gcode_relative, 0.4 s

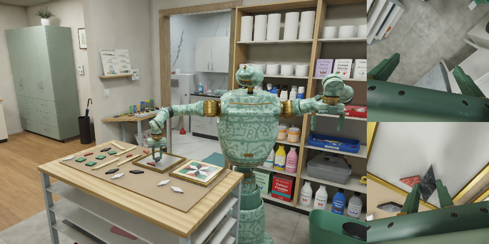R 243 -569 947, 0 -1 -100, -29 96 -1, 33. L 481 285 1218, 0 0 -100, 0 100 0, 110. Base. Camera 1677 -300 1555, -96 -7 -26, -7 100 0

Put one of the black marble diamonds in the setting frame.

T1 G91 G1 X-6.6 Y1.2 Z-1.9 A0.4 B0.0 C-1.1 S23.0
